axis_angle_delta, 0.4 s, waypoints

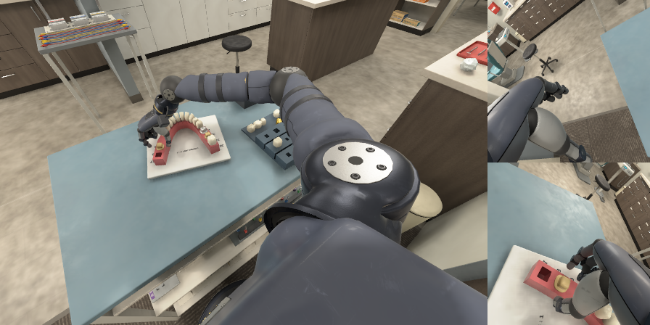R 623 -246 66, 0 1 -100, 74 67 0, 31, tips 15 15 124, 15 79 126, 6 44 73, -10 40 63, -21 39 57. L 460 240 310, 0 0 -100, -100 0 0, 96, tips 15 12 123, 21 -106 124, 4 -106 125, -13 -107 122, -28 -104 102. Base. Head -52 52. Camera 97 -59 567, 38 -48 -79, -78 -62 0

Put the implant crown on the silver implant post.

right position: 0.0 0.0 2.0; rotation: -0.48 0.21 -0.85 0.4; gripper: 3.2; thumb: 0.0 0.0 0.0; index: 0.0 0.0 0.0; middle: 0.0 0.0 0.0; ring: 0.0 0.0 0.3; little: 0.0 0.0 0.2
left position: -0.1 0.0 0.0
base: 0.0 0.0 0.0
